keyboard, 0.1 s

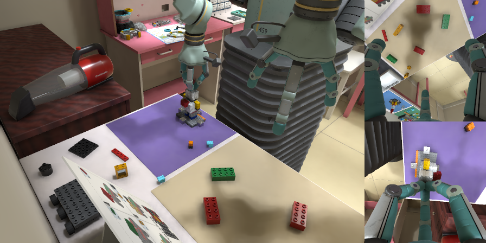R 42 443 767, 0 100 1, -96 0 -27, 0, tips 0 -9 145, 7 4 145, -7 4 144. L 193 257 400, 0 100 0, -57 0 82, 142, tips 0 82 147, 71 -41 147, -71 -41 147. Base. Camera 577, 1 61 79, 100 -2 0

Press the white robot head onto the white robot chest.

R> d2 r6 s3 x1 thumb 0 -5 1 index 5 3 1 middle -5 2 1
